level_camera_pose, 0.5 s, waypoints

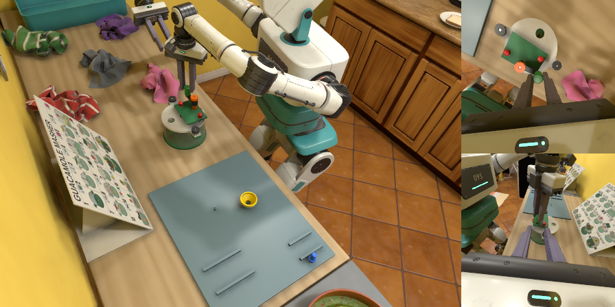R -196 651 1074, 48 43 -77, -85 0 -53, 30. L -111 724 936, -1 100 0, -95 -1 31, 24. Base. Camera 893, 4 75 66, 100 -6 0
R451663518548543423415500447030 L472681484499600500405499531024 B500500500

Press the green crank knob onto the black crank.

L473686484500600500405500531001
